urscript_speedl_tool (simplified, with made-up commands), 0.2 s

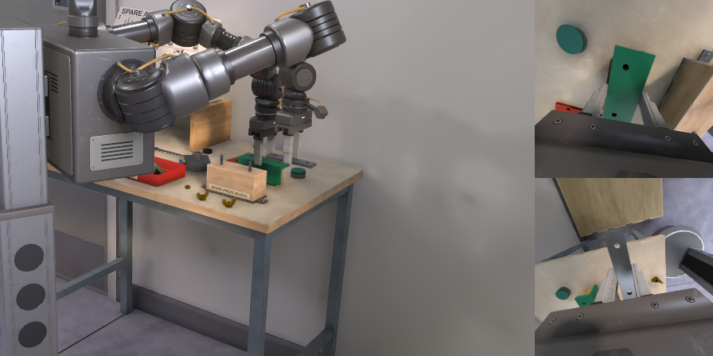R 94 509 1711, 1 100 0, -51 0 -86, 27. L 29 579 1921, 0 100 0, -51 0 -86, 55. Base. Camera 649, 2 32 95, 100 -7 0

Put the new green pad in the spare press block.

right: speedl(in_tool([0.000, 0.000, 0.000, 0.00, 0.00, 0.00]), a=5)
right: rq_move(255)
left: speedl(in_tool([0.000, -0.001, -0.025, 0.00, 0.00, 0.00]), a=5)
left: rq_move(151)
set_base([0.000, 0.000, 0.00])
